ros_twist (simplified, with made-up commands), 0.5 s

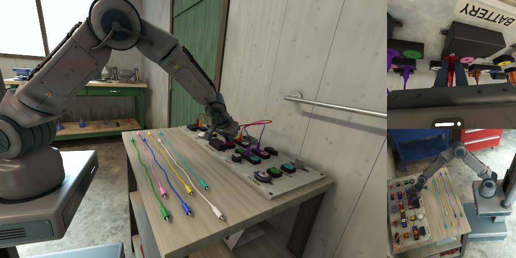R 721 116 50, 54 38 -75, -59 81 -1, 12. Base. Camera 386 -521 318, 24 92 -31, 97 -23 7

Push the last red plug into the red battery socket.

twist: {linear: {x: 0.000, y: 0.001, z: 0.011}, angular: {x: 0.00, y: 0.00, z: 0.00}}
gripper: {position: 0.000}
cmd_vel: {linear: {x: 0.000, y: 0.000}, angular: {z: 0.000}}
